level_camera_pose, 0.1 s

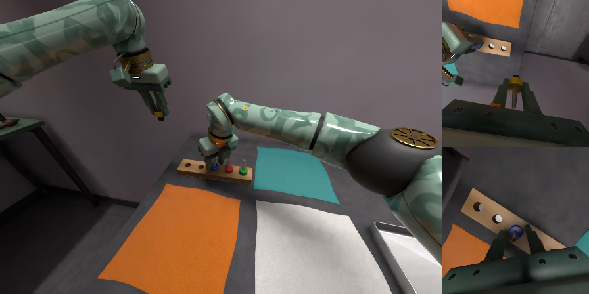R -22 334 385, -15 97 22, 83 0 55, 40. L -180 156 417, 6 96 26, -97 0 24, 27. Base. Camera 1234, 0 57 82, 100 0 0
R495583346485597522583500555040 L455539354506596526403500524027 B500500500

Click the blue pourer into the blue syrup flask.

R495585346485596522583501555040 L455539354506596526403500524001
